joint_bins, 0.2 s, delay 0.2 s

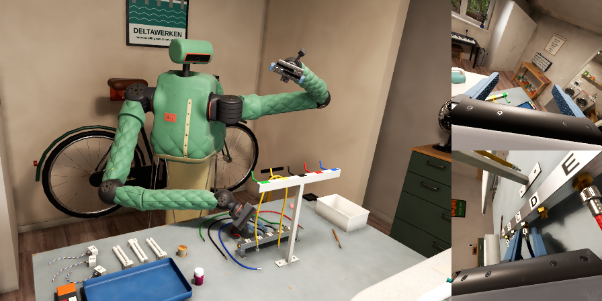R joints 50 -1 -86 96 -146 39 80, 513 489 47, 12 86 -50, 41 -50 -76, 22. L joints 81 122 -43 143 79 -31 -120, 448 502 686, 99 -11 -7, -9 -95 29, 110. Torso joints 709. Camera 1736 471 784, -94 -13 -31, -16 98 8

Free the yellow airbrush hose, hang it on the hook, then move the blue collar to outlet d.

127 128 128 128 128 127 128 50 128 128 128 128 128 128 128 255 128
